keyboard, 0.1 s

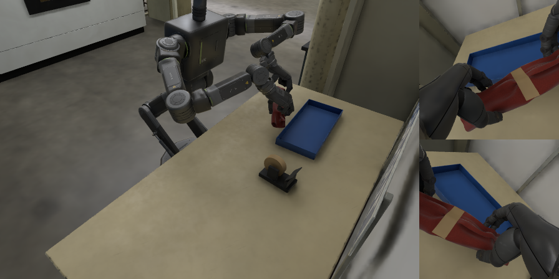R 295 670 975, 7 98 17, 98 -4 -20, 41, tips 15 12 125, 25 69 126, 7 68 126, -10 43 56, -22 42 51. L 324 671 1123, 0 99 -17, -98 4 20, 42, tips 15 -9 125, 22 -66 127, 3 -66 127, -10 -43 56, -22 -42 51. Base. Camera 1592, 0 64 76, 100 0 0

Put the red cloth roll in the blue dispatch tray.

R> d16 s3 e3 x15 L> d22 s5 e3 x15
